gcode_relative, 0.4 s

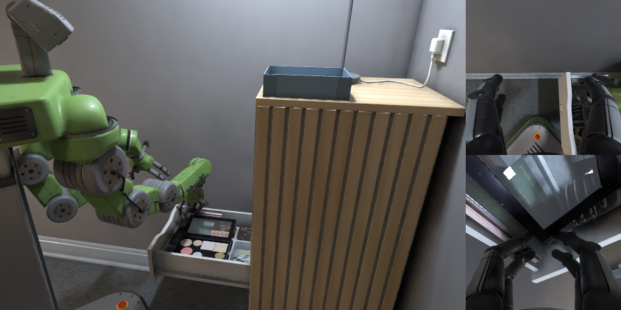R 488 191 97, -12 25 -96, -98 -20 7, 28, tips 18 -22 146, 18 22 147, -18 22 146, -18 -22 146. L 370 299 274, 40 38 -84, 68 -73 -1, 126, tips 18 74 147, 18 -74 147, -18 -74 147, -18 74 147. Camera -19 -894 894, 52 76 -40, 83 -56 1

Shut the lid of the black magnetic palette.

T1 G91 G1 X-17.9 Y-18.5 Z35.5 A-2.2 B-2.3 C5.0 S28.4
